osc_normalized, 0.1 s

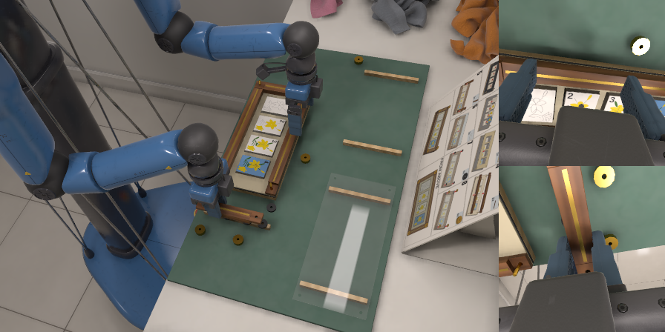R 357 -120 82, 0 -1 -100, 0 -100 1, 24. L 464 172 80, 0 -9 -100, 0 -100 9, 94. Base. Camera 724 -620 1074, -27 51 -82, 94 32 -11

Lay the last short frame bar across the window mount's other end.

[-0.001, 0.128, 0.000, 0.000, 0.000, 0.000, 1.00, 0.122, -0.112, 0.001, -0.029, -0.002, 0.000, -1.00, 0.000, 0.000, 0.000]
